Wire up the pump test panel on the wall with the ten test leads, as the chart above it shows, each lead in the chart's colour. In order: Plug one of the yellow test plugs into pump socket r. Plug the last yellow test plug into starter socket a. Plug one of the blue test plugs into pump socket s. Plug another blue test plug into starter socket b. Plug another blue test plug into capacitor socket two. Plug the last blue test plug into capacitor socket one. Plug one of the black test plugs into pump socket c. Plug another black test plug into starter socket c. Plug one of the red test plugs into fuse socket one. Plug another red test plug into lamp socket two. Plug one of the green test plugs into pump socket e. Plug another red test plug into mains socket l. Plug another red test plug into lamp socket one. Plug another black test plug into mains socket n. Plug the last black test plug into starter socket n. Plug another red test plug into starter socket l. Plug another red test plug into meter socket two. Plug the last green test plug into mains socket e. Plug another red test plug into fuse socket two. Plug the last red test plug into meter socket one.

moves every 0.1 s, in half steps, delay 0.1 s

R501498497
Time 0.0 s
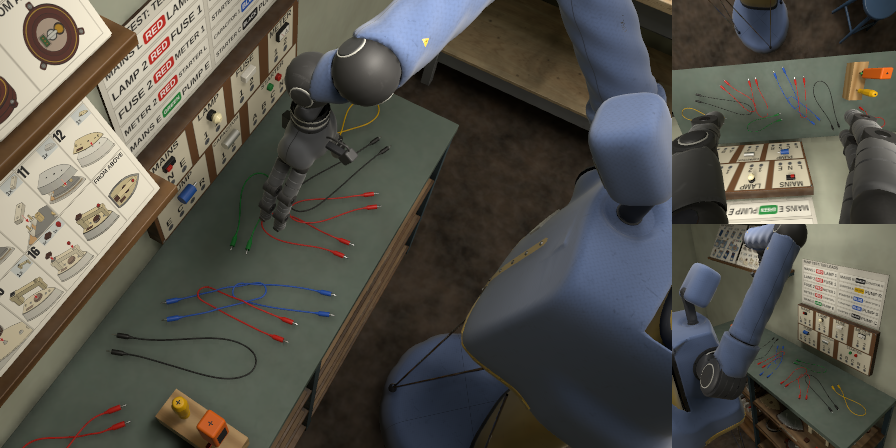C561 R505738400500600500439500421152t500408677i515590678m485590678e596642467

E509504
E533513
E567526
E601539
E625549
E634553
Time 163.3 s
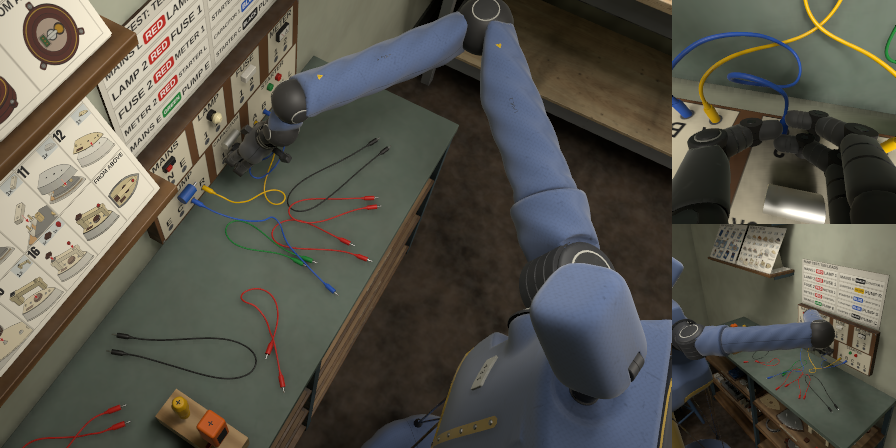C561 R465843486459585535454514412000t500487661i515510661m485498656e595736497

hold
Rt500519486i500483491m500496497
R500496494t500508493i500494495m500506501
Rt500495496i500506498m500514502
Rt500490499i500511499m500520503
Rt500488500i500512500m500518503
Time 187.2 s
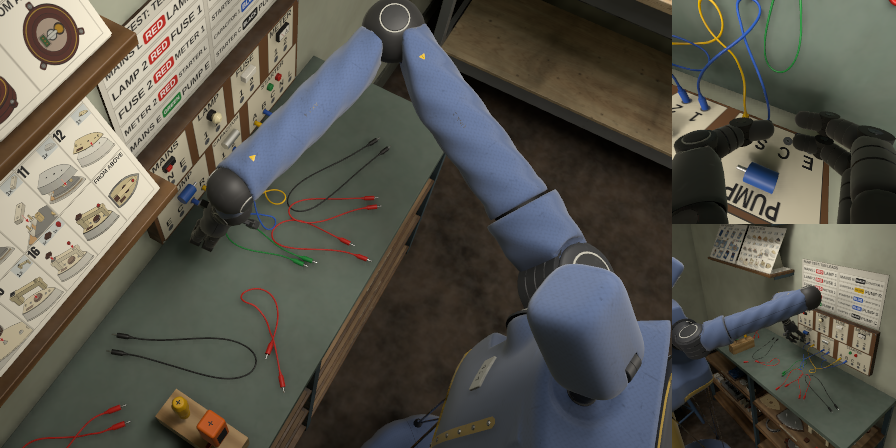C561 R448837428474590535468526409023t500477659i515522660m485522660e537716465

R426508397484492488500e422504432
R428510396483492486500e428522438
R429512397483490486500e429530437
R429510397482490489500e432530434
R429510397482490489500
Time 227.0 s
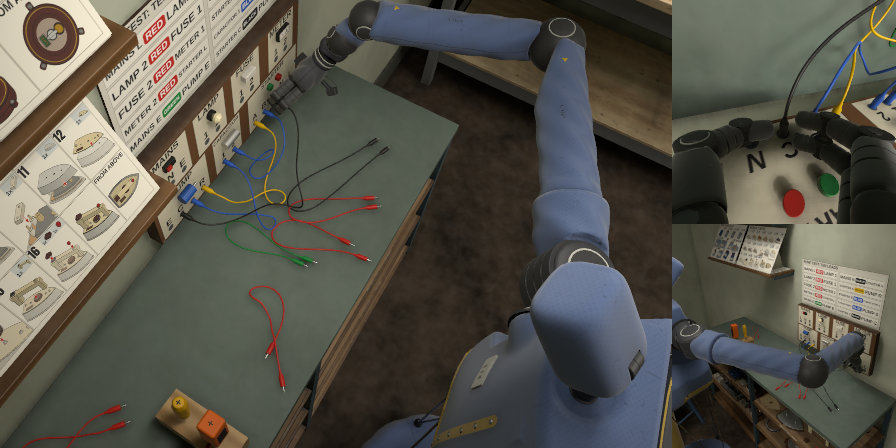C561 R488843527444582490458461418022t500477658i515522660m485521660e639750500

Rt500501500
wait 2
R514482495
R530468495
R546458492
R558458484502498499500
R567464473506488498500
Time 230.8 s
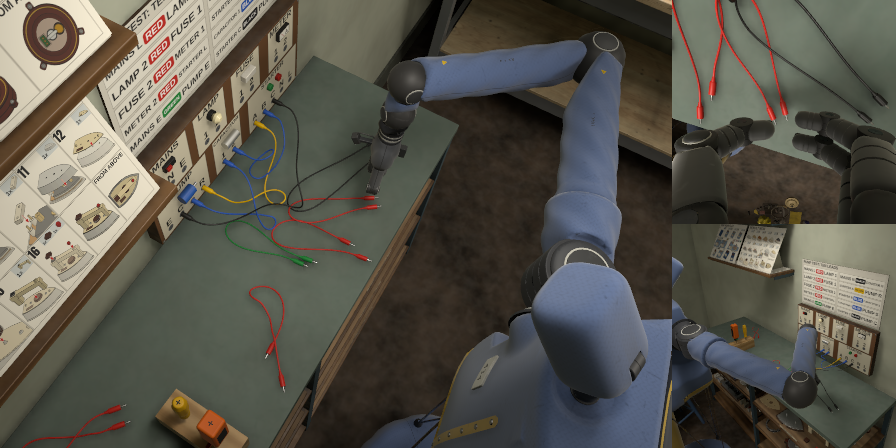C561 R552847472494600497518504598022t500477658i515522660m485521660e661754496

R508502488500480497500
R509502486502482496500e499496498
R512504484503478497500
R514508480505468496500
R518520479503466495500
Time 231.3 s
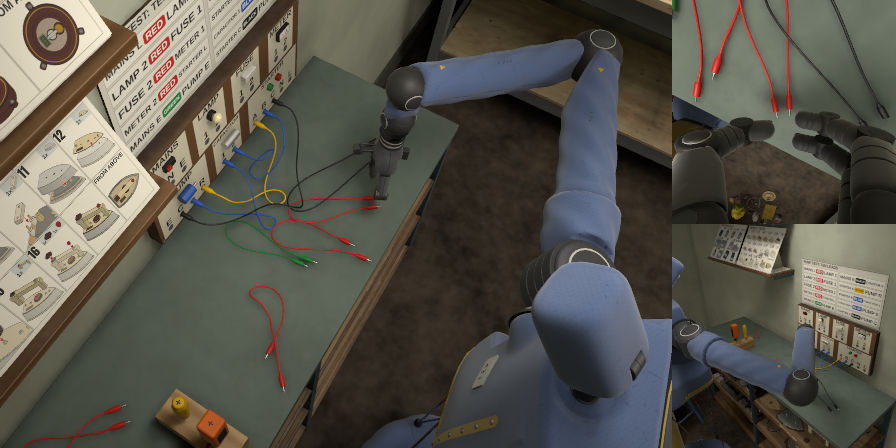C561 R554849469497600498498502600022t500477658i515522660m485521660e660753496

R514526483505472496500
R509532486503480497500
R505524493
R502516496
Re507492499
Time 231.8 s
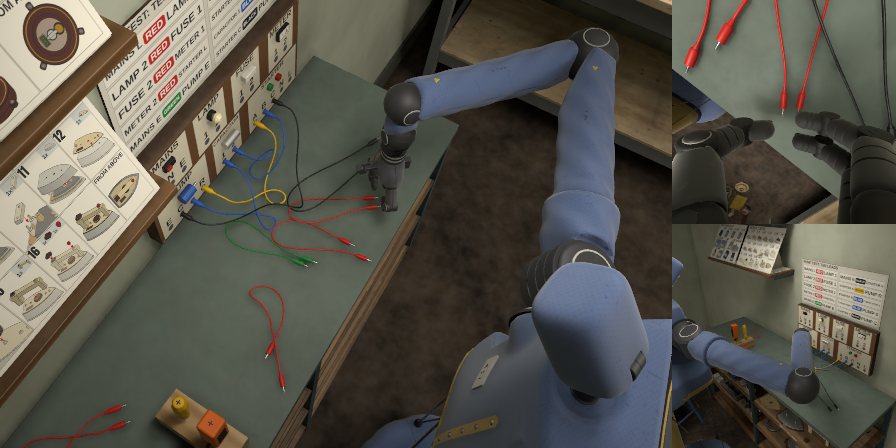C561 R557856467500600500480500598022t500477658i515522660m485521660e657753497

hold
hold
Re507492499
hold
hold
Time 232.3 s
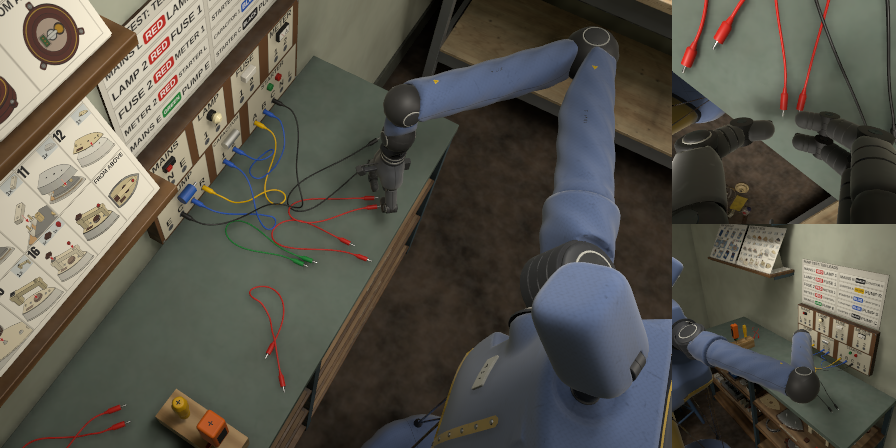C561 R557857467500600500480500598022t500477658i515522660m485521660e657751497

hold
hold
R493510495
R483522493
R477530491500502500500
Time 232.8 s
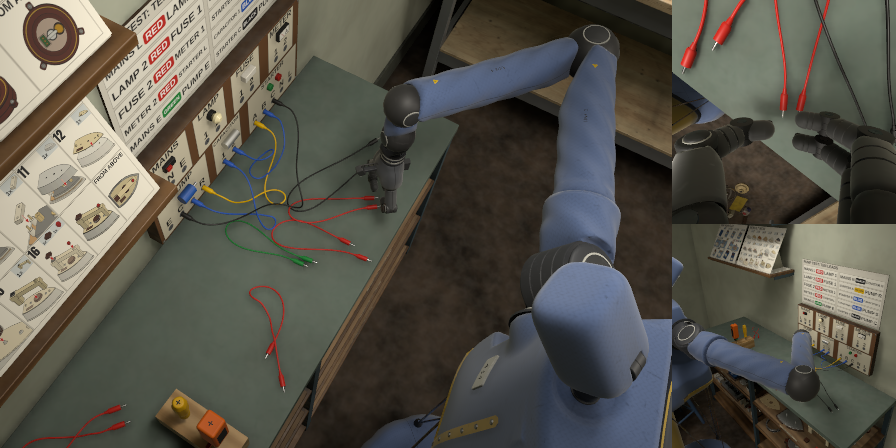C561 R556858466500600500480500598022t500477658i515522660m485521660e654750497

R475532490
R481532490
R485530489
R495526486
R501520480
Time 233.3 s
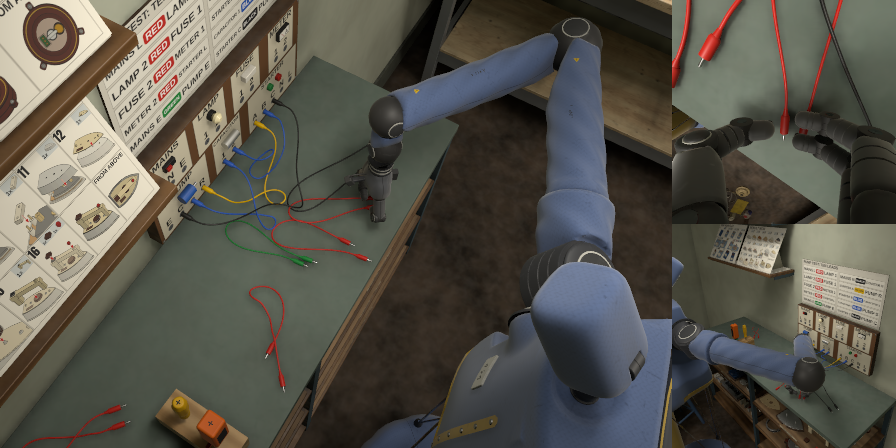C561 R551868464500600500481500598022t500477658i515522660m485521660e646748499

R506512476
R505508475
R503508479
R504510483
R505512488
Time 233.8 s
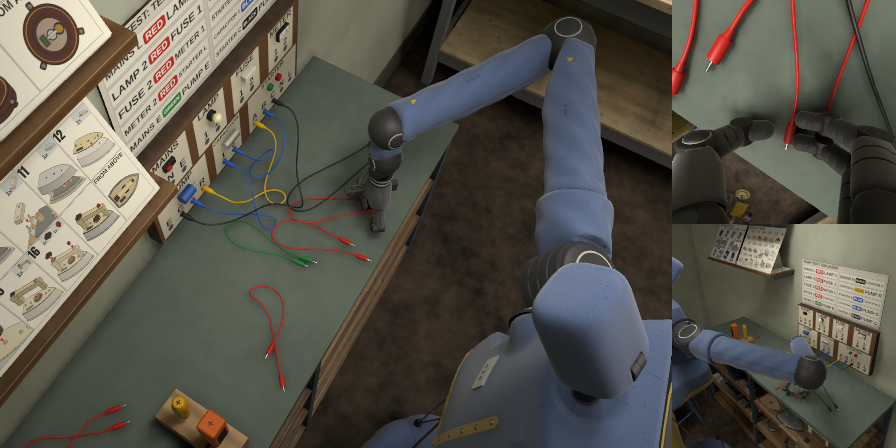C561 R551870459500600501481499598022t500477658i515522660m485522660e643748500

R505514490
Rm500498501
R503512495
Rm500497501
Rm500496501
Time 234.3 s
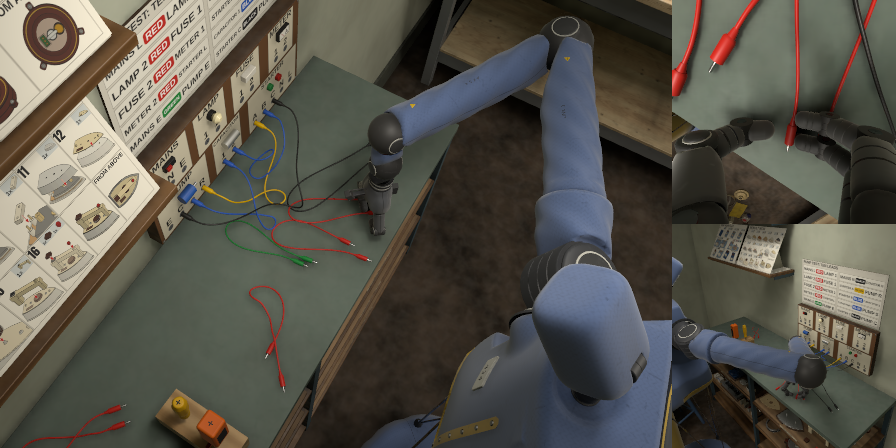C561 R551871458500600503481497598023t500477658i515522660m485524659e642748500

Rm500496502
Rm500495502
hold
Rm500495501
hold
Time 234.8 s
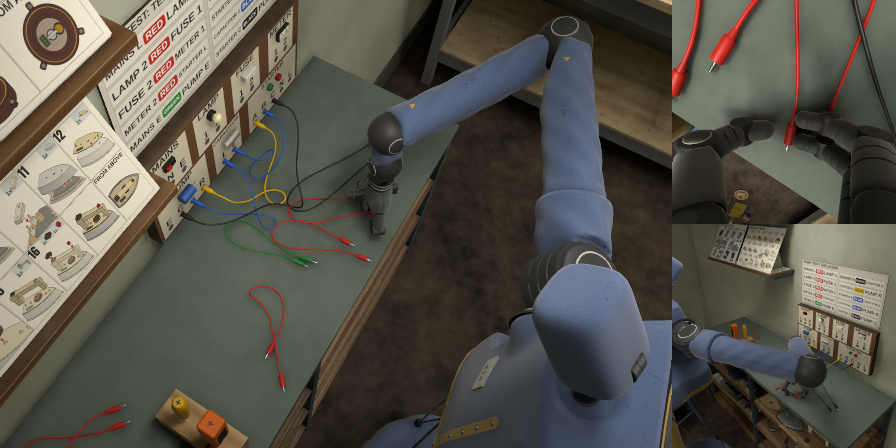C561 R551870458500600504481497598022t500477658i515522660m485522660e642748500

hold
hold
Rm500503502
Rt500499501m500505503
Ri500500501m500506503
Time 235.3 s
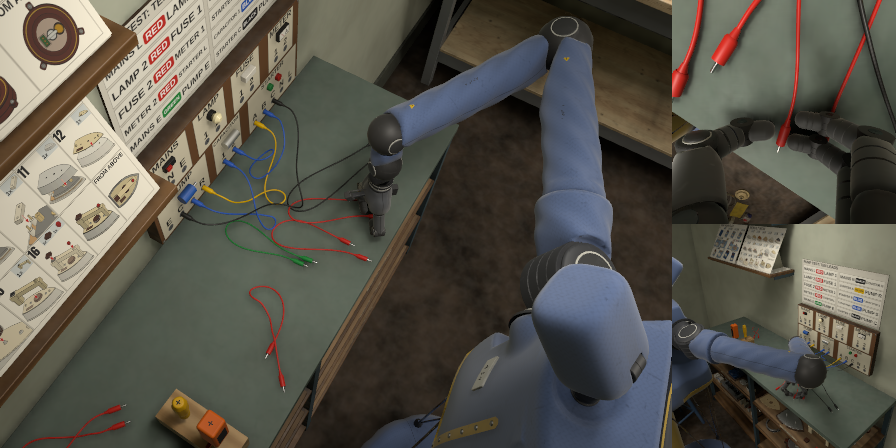C561 R551871458500600501481499598018t500478657i515522659m485516659e643749500

Rm500507503
Rt500499502m500508503
Rt500498502m500509503
Rt500502502i500498502m500501503
Rt500505501i500496501m500497501
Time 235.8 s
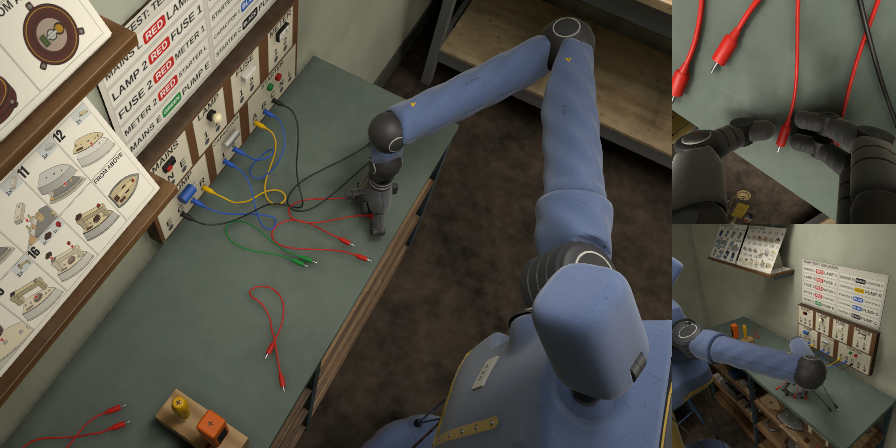C561 R551871458500600500481500598020t500478658i515521659m485519659e643749500

hold
Rt500504500i500495500m500495500
Rt500503501i500495501
Rm500496501
Rt500503501i500496501m500496501
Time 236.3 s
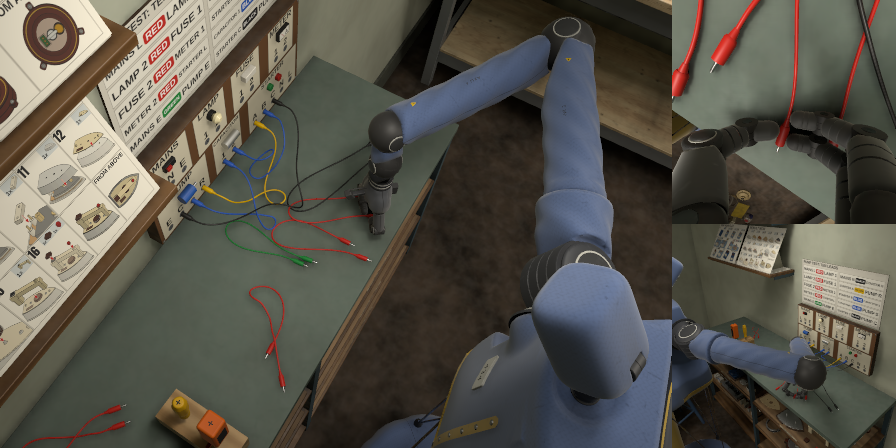C561 R551871458500600500481500598008t500484658i515515660m485513659e643749500

Rt500500501i500496501m500496501
Rt500498500i500495500m500501500
R503508497t500499500i500499500m500500501
Rt500503499i500498499m500498499
Rt500507498i500496499m500496499
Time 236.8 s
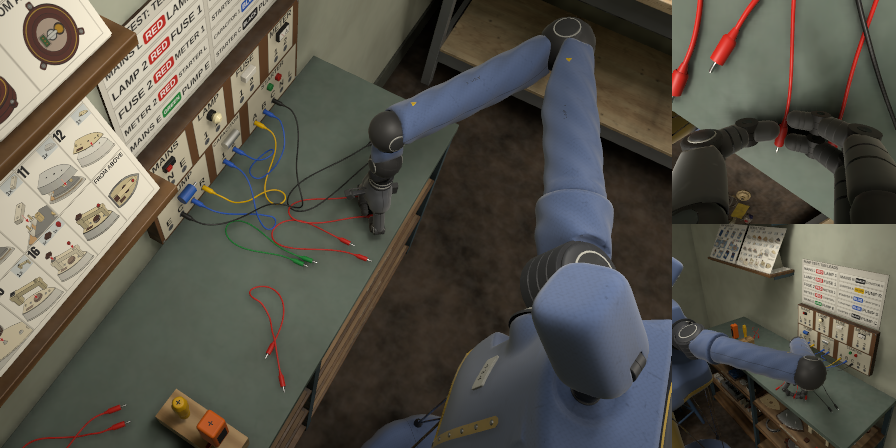C561 R551871458500600500481500598006t500483658i515513659m485512659e644749500

Rt500509496i500494497m500493497
R503500497
R505492496
R503484497
R502476496t500505498i500495498m500495498
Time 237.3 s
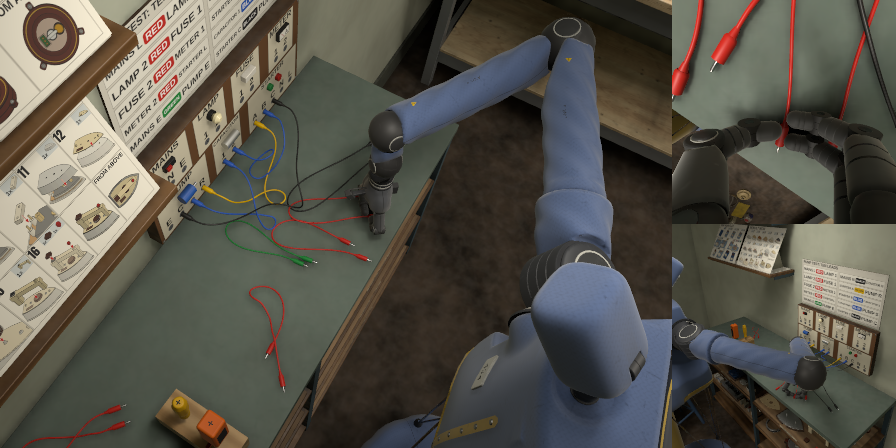C561 R552870458500600500481500598003t500486657i515512659m485511659e644749499

R502470496t500503499i500497499m500497499
R500466497t500502500i500498500m500498500
R500474497
hold
Ri500497499m500497499
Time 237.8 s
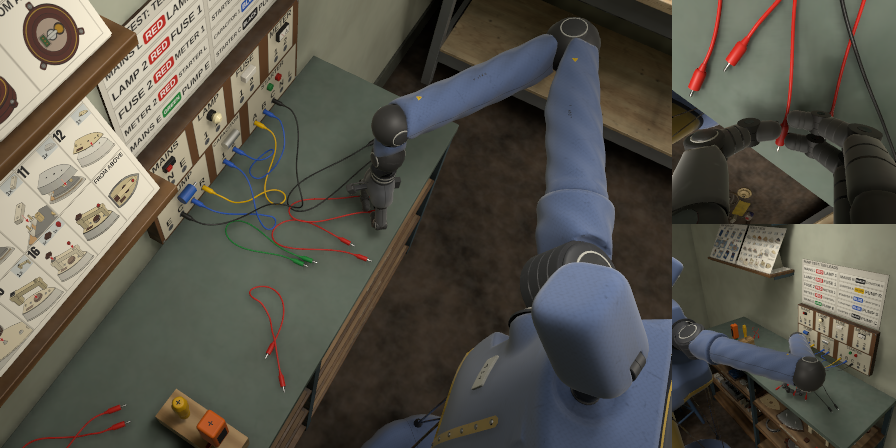C561 R552864458500600500481500598004t500485658i515513660m485511660e646748499

hold
R502496499
R499482498500504500500
R494464500498508501500
R489452502496516501500
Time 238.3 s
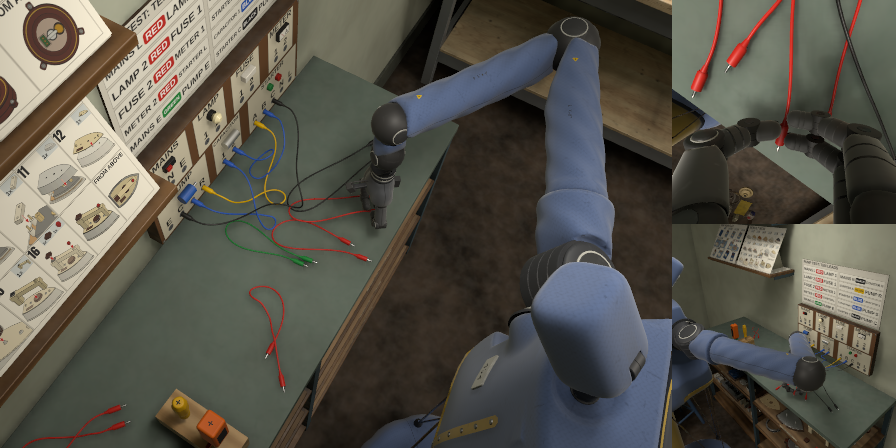C561 R551861458499600499484500599004t500485658i515512660m485511660e647748499

R484446506493526501500
R475440511491534502500
R471436512491540505500
R468430512490546506500
R464424513488552508500
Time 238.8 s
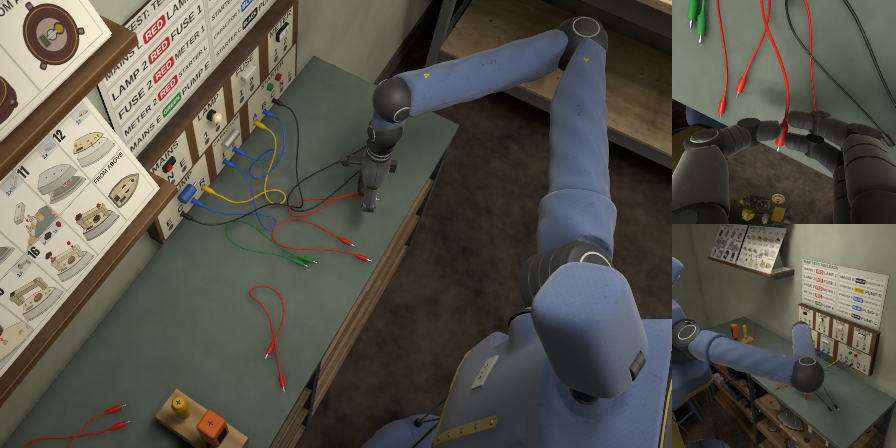C561 R544845461494600492516508598004t500485658i515512660m485511660e651747498

R461416516485556510500
R458410516482560513500
R456402517479562516500
R455394518478564517500t500503498i500497498m500497498
R456390520476564518500t500504498m500496498
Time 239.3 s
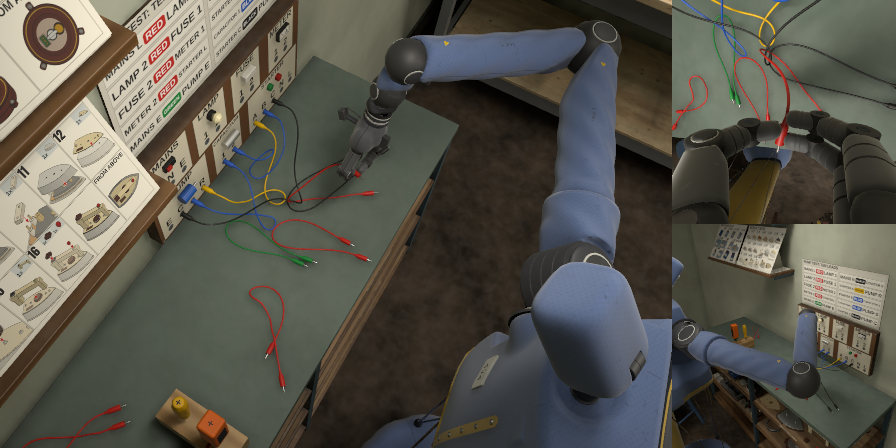C561 R532821466476596484563528572003t500485658i515512660m485511660e659748496

R458392518475564520500
R461390516473560521500t500505498i500496498
R465390512473556518500
R473390508472552511500t500506497m500495498
R480392504470548502500
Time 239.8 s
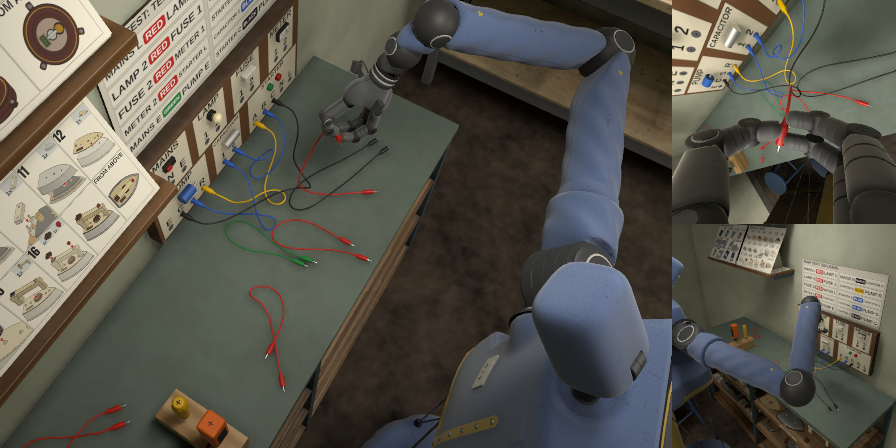C561 R521792470453586482584550521003t500486659i515511660m485511660e665749495

R489396502467544499500t500507496i500494497m500494497
R493400501466540498500
R500408500466536498500
R502414499467532499500t500508496i500493497m500492497
R503422497470530502500
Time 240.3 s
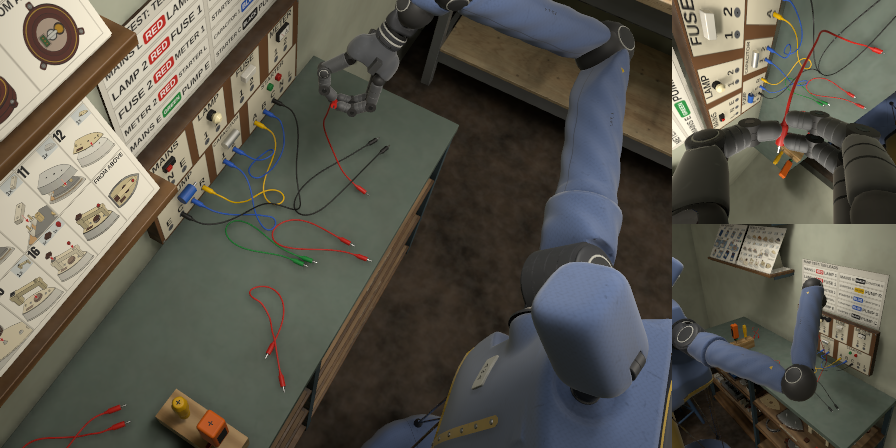C561 R520767471446580475584548474002t500486659i515511660m485511660e663746495

R502428496473528502500t500509495i500493496m500492496
R503436497474524504500
R503442497478522506500
R503448497481520509500
R502454496484518509500
